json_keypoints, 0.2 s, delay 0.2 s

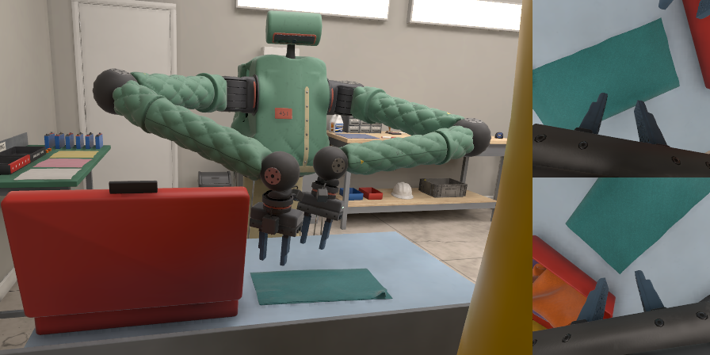R 788 -227 115, -8 -1 -100, 58 81 -5, 41. L 706 -100 113, 9 -19 -98, -62 -78 9, 41. Base. Camera 1623 -450 504, -95 23 -22, 22 97 4
{"right": {"points": [797.2, -225.8, 235.0, 770.0, -251.3, 116.9, 805.3, -201.8, 113.8]}, "left": {"points": [695.2, -77.0, 230.7, 686.6, -123.4, 116.3, 724.7, -75.8, 110.5]}, "base": [0.0, 0.0, 0.000]}

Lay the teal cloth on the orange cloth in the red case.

{"right": {"points": [800.0, -234.5, 220.7, 776.8, -259.6, 101.7, 798.5, -202.7, 101.1]}, "left": {"points": [666.2, -144.9, 218.8, 670.1, -183.2, 101.0, 693.7, -126.5, 99.4]}}
